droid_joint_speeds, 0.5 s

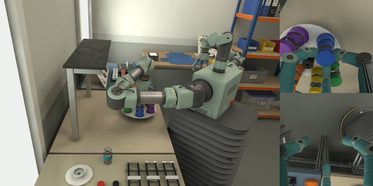R joints 100 86 -70 126 -133 150 48, 294 -428 1007, 0 0 -100, -40 92 0, 73, tips 0 -44 146, 39 22 146, -38 22 146. L joints 85 53 -63 137 -131 138 151, 345 234 950, 6 1 -100, -47 88 -1, 33, tips 0 23 146, 22 -13 146, -21 -12 146. Torso joints 281. Base. Camera -309 1082 1539, 55 -71 -44, -76 -64 7

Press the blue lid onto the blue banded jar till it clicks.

[0.00, 0.00, 0.00, 0.00, 0.00, 0.00, 0.00, 0.49, 0.000, 0.000, 0.000, 0.000, 0.000, 0.000, 0.000, 0.000, 0.000, 0.13, -0.04, 0.04, -0.03, 0.09, 0.09, -0.02, 0.62, 0.000, 0.039, 0.005, 0.040, -0.023, 0.007, -0.040, -0.022, 0.007, 0.000, 0.000, 0.000, 0.000]
